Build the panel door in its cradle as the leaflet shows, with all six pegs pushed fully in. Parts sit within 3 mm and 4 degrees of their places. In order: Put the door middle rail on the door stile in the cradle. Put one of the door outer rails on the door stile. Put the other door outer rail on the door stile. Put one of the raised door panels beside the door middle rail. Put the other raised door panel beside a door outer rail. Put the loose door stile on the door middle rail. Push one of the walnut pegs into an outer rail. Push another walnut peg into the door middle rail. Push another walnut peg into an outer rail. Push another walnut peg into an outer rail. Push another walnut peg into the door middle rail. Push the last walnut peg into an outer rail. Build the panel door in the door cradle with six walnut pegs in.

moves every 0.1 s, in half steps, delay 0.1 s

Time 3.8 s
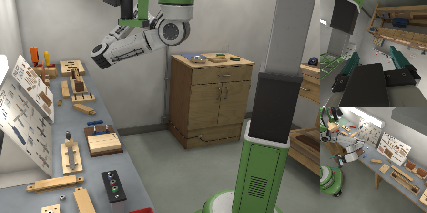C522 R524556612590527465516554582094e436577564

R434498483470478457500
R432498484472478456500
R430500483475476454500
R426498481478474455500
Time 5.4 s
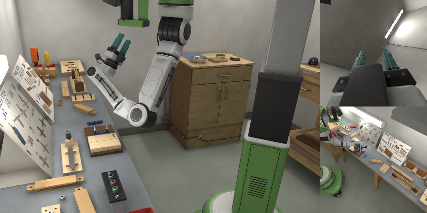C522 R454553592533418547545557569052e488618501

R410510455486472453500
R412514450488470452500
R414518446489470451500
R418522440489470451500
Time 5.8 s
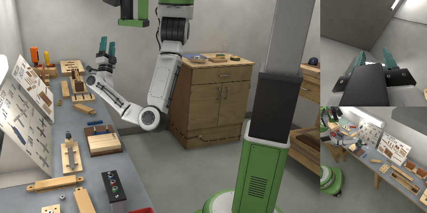C522 R435556582492419557548547574052e500615490

R419526435491470450500
R422530431494470451500
R426536426494470451500
R429540420494470451500
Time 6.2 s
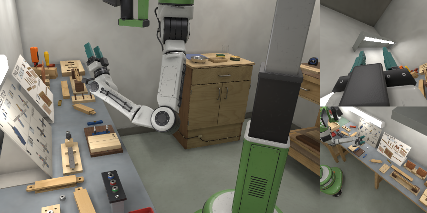C522 R418563567452432556546535582052e511612482

R435546414494470451500
R442550413497470452500
R449554409497470452500
R453556405497470449500
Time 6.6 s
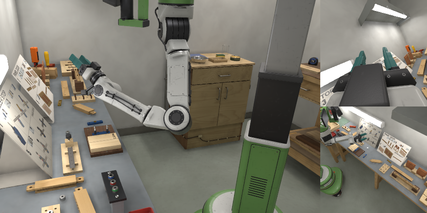C522 R405574549421457544538523590052e522609479

R460560401497472449500
R468564399497472449500
R475568400499472448500
R482568400499472448500
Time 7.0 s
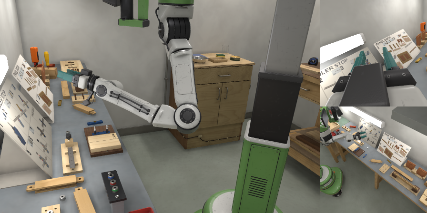C522 R398587528404491527525513596052e529607477

R490570398499474448500
R498570399499476448500
R504570402501476447500
R511572403500476445500
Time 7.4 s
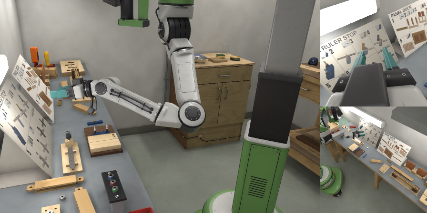C522 R397600509403523511513507599052e530604474

R518570404500478445500
R524566405503480446500
R528558410504480445500
R532552412506482444500e463440448
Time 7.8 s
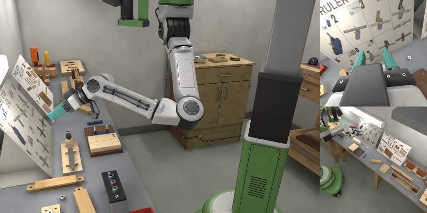C522 R402616486422563496498503600052e525594464

R533544414508482443500e458434448
R536536415509482445500e455436454
R539528420510484447500
R540524422512484446500
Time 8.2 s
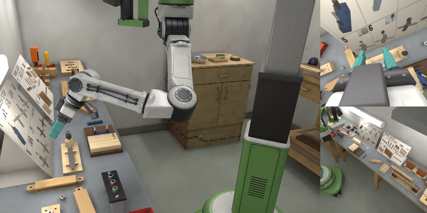C522 R409624469454588493486500599052e517581455

R540518422512484446500
R541516425513486445500
R541512428513486448500
R539516433512486450500
